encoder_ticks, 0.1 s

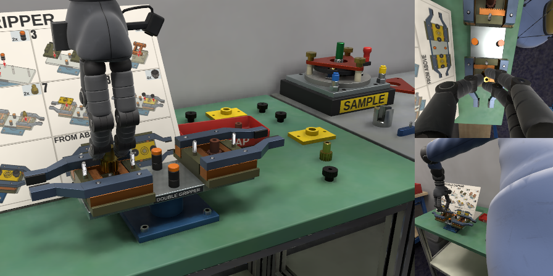R joints 124 1 -110 98 -67 31 24, 670 192 130, 0 -1 -100, -95 30 0, 0, tips 0 -11 176, 15 11 179, -15 7 178. Torso joints 544. Camera 179 495 362, 66 -65 -38, -70 -71 0
3458,2061,800,3158,1282,2399,2319,0,0,-11,176,15,11,179,-15,7,178,544

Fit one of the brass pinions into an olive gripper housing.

3456,2061,800,3161,1282,2396,2322,0,0,-8,175,15,7,177,-15,4,177,544
